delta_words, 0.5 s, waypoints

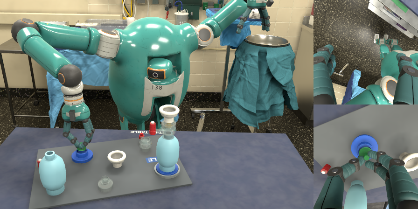R -249 578 883, 6 99 -10, 100 -6 -2, 2, tips 0 -10 145, 12 12 148, -12 6 145. L 418 286 1346, 0 100 0, -90 -1 -43, 126, tips 0 75 145, 12 -74 147, -12 -74 147. Base. Camera 647, 1 44 90, 100 -1 0

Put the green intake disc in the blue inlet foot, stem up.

R down 11 near 1 close 2t500503499i500493497m500500500 L right 0 B500500500
